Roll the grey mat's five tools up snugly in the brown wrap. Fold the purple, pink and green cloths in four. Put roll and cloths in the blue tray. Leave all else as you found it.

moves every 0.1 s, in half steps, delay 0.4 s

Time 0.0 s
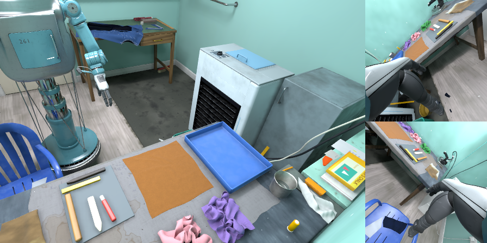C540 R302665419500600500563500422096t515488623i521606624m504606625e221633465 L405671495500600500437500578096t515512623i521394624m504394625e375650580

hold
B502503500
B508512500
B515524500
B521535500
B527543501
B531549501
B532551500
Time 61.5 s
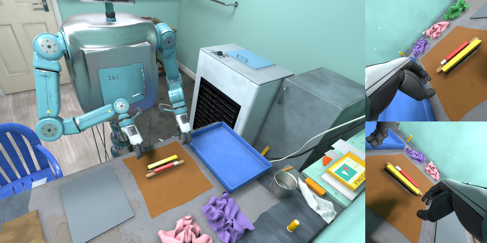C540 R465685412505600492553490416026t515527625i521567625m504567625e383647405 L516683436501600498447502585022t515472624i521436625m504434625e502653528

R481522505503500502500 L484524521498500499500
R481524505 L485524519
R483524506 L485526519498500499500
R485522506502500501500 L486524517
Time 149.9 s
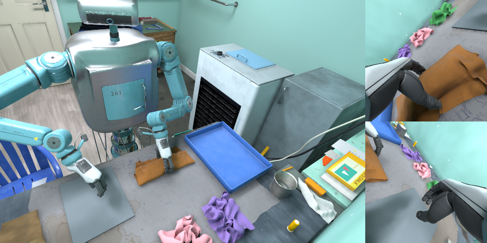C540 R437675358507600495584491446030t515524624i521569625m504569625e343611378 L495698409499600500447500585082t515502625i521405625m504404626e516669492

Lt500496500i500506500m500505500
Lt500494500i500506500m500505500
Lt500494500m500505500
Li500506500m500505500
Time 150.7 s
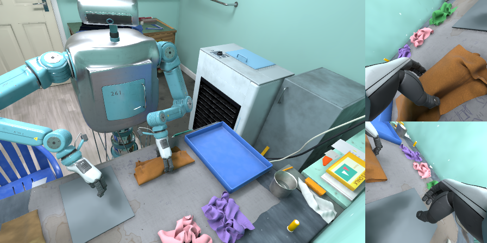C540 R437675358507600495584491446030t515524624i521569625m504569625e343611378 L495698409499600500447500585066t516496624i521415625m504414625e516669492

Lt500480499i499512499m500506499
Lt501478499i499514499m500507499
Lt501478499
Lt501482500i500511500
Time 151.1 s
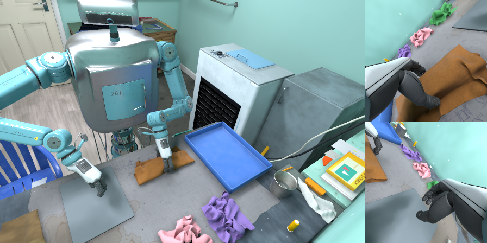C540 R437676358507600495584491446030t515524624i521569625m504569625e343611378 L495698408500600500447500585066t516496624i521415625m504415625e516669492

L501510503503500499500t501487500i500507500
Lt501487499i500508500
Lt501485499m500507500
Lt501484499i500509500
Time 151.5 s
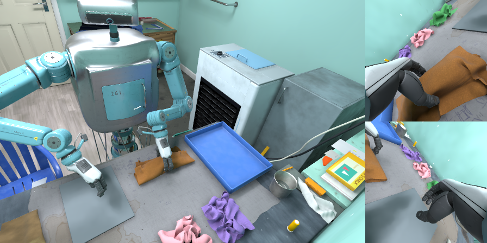C540 R437675359507600495584491446030t515524624i521569625m504569625e343611378 L495697408500600499447501585060t515492624i521418625m504416625e516668492

Lt501483498i500510499m500508499
Lt501482498
Lt501481498i500511499m500509499
Lt501482498i500510499m500508499
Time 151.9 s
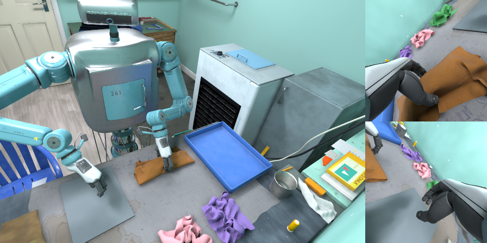C540 R437675359507600495584491446030t515524624i521569625m504569625e343611378 L495697408501600499447502585059t515491625i520420625m504416625e516669492

Lt500492500i500501500m500501500
Lt500506501i501490501m500492501
Lt500512500i501484500m500488500
Lt500513499i501484499m500488500
Lt500508499i500491499m500493499
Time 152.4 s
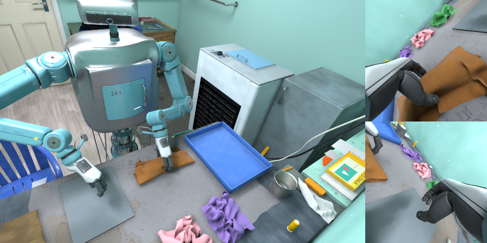C540 R437675359507600495584491446030t515524624i521569625m504569625e343611378 L495697408501600498447502585058t515491624i520420625m504416625e516669492

Lt500503500i500498500m500498500
hold
Lm500501500
Li500501500
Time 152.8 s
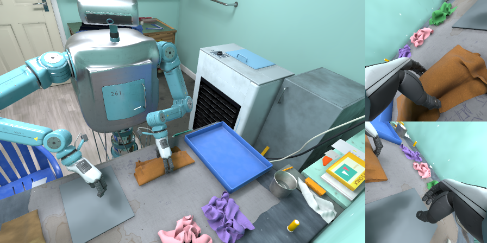C540 R438676358507600495584491446030t515524624i521569625m504569625e343611378 L495698409500600500447500585081t515501625i521405626m504405625e516669492

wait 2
L502488501497500498500
L501476503493500496500
L502472505491500495500
L502474505490500494500
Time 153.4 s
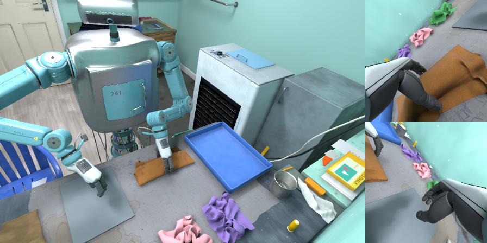C540 R437675358507600495584491446030t515524624i521569625m504569625e343611378 L495698409500600500447500585085t515504625i521403626m504403625e516669492

L501472507488500493500e510498506
L501472507489500491500
L500474509489500491500
L499476511487500490500
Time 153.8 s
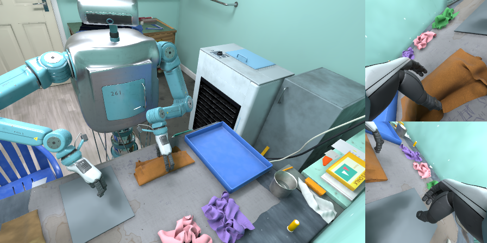C540 R437675358507600495584491446030t515524624i521569625m504569625e343611378 L496693409503600495447506585085t515504625i521403625m504403625e517669493

L495478513486500492500
L495482513490500494500
L498490508495500497500
hold
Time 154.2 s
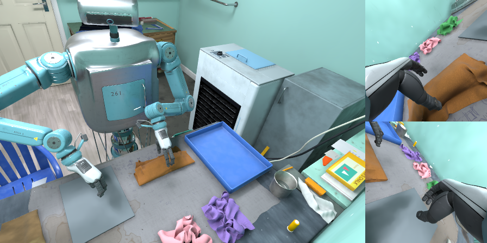C540 R438675358507600495584491446030t515524624i521569625m504569625e343611378 L496688410508599487448515584085t515504625i521403625m504403625e518668494

L500500500
hold
R502500501t500497500i500503500m500503500 Lt500498500i500502500m500503500
R506500510502496501500t500491500i500509500m500509500 L506500506500508500500t500493500i500508500m500509500
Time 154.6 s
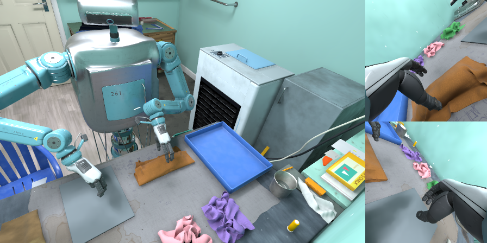C540 R437675358507600495584491446030t515524624i521569625m504569625e343611378 L495684412512597480448524582085t515504625i521403625m504403625e519669497

R513500521502490501500 L513500510502516501500t500489500i500511500m500512500
R521502532500482500500 L518500517505524503500t500490500i500511500m500512500
R526502540500478500500 L520500521505528503500t500490500i500511500m500510500
R528504543501476503500 L522500522506532501500t500491500i500505500m500505500
R531506547501476503500 L521500523508534502500t500498500i500504500m500504500
R531508547502476501500 L519500522508534502500t500498500m500502500e564448536
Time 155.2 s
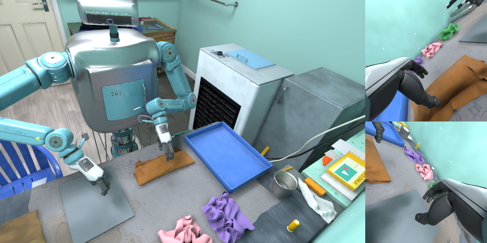C540 R439675361507600496586492450046t515516624i521577625m504577625e344611378 L497684414510597480455523586067t515495625i521413626m504413625e522667500

R529508546500476500500 L518500521505534503500i500502500m500501500
R527508545500476500500 L518500521506536501500t500493499i500505499m500502500
R527510545502476501500 L516500520506536501500t500500499i500501500m500501500
R527512545502476501500e534504485 L514500520506534501500t500499500i500499500m500499500
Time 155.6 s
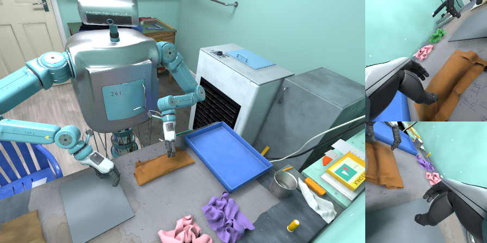C540 R445677371506600497594493466048t515515624i521578625m504578625e348613375 L501684419505598483476517596052t515487625i521421626m504421625e533660507

R527512545499476502500 L511500518506534501500t500501500m500499500
R526512544499476502500 L508500518506534501500
R526512544502476501500 L506500517504534500500
R525512542502478501500 L506500515503532499500
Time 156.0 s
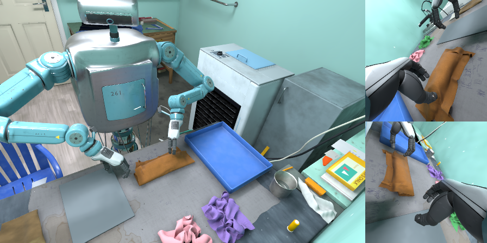C540 R451679381506600499598494483048t515515624i521578625m504578625e354615373 L504684423500599487502513599046t515484624i521423625m504423625e545648514

R523512541500478500500 L504502514503530499500
R521514537499480502500 L502504513505530498500
R519516536499482502500 L502508513505528498500
R520518534500482500500 L502512513503528499500
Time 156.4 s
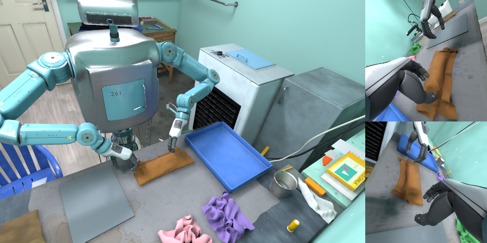C540 R457681390505600500600495500048t515515624i521578625m504578625e362617370 L506684427498600491526510596048t515485624i521422625m504422625e551639517

R519520536502482501500 L500516512503528499500
R517520535502482501500 L499516513503528499500
R518520533500482500500 L499518511501528498500
R518522533500482500500 L499520511501526498500
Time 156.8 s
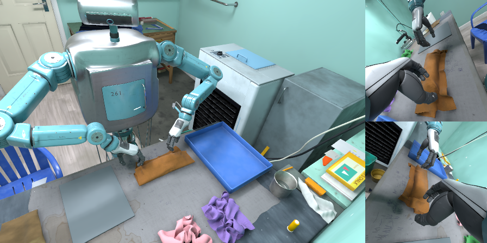C540 R461684397504600500599496513048t515515624i521578625m504578625e369619368 L506685430497600494544507590048t515485624i521422625m504422625e554634517

R516522532499482502500 L496520511503526499500
R515518527500484500500 L497516510503522499500
R512514520500488500500e528500500 L496514507501518498500
R505510512
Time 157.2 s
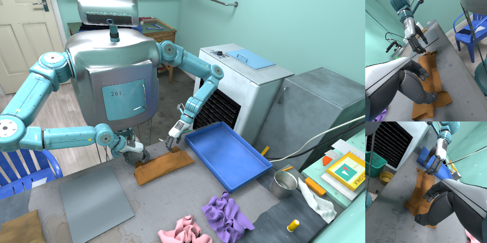C540 R465689405504600501596496528048t515515624i521578625m504578625e376622368 L506689433497600496563505577048t515485624i521422625m504422625e555632516

L500502500500504500500
L500500500
hold
R502500501
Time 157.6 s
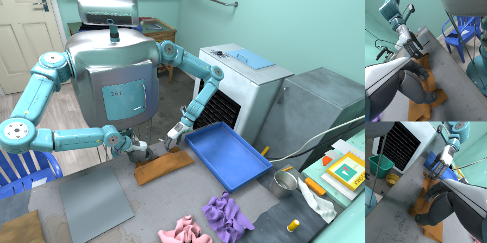C540 R468692410503600501593497538048t515515624i521578625m504578625e383623368 L505692435497600498574504567048t515485624i521422625m504422625e555632514

R504506505499494502500 L500506500499506497500
R508514507498488503500 L500514500499512497500
R510522506498486503500 L500522500499512497500
R509524505499490502500 L500526500501510498500
R503522504 L500524500
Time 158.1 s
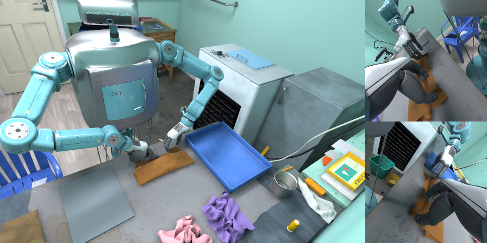C540 R468693411503600501593497537048t515515624i521578625m504578625e384623368 L505692435497600498574504567048t515485624i521422625m504422625e555632514

R500516500 L500518500
R500514500 L500514500
R500514500 L500512500
R500510500 L500508500
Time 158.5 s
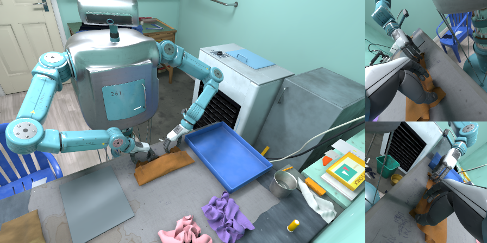C540 R470696412501600500590499544048t515515624i521578625m504578625e389623368 L506696435499600497579503561048t515485624i521422625m504422625e554634512

hold
hold
Rt500502500 Lt500499500i500501500
Rt501511499i500493499m500497499 Lt501489499i500507499m500503499
